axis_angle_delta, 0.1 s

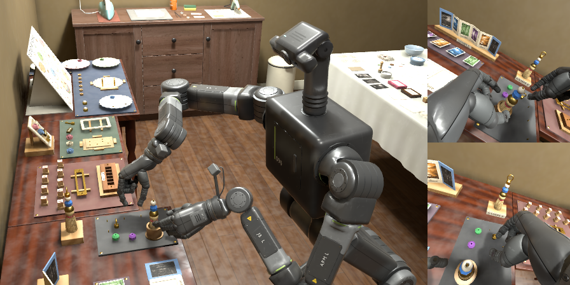R 498 -135 896, 10 29 -95, 95 -32 0, 14, tips 15 27 124, 15 67 126, 7 45 72, -10 41 65, -22 40 57. L 432 -52 883, 47 -73 -50, -84 -54 0, 27, tips 15 -18 124, 15 -76 125, 6 -44 75, -10 -40 66, -21 -39 59. Base. Camera 713 970 1708, -33 -81 -48, -93 36 4

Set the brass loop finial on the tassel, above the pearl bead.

right position: 2.2 -1.0 -1.5; rotation: -0.86 0.26 0.43 9.4; gripper: 1.4; thumb: 0.0 0.0 0.0; index: 0.0 0.0 0.0; middle: 0.0 0.0 0.1; ring: 0.0 -0.1 0.1; little: 0.1 0.0 0.1
left position: 0.0 0.0 0.0; rotation: 0.13 0.48 -0.87 0.2; gripper: 2.6; thumb: 0.0 0.0 0.1; index: 0.0 0.0 0.1; middle: 0.0 0.0 0.0; ring: 0.0 0.0 0.1; little: 0.0 0.0 0.0
base: 0.0 0.0 0.0
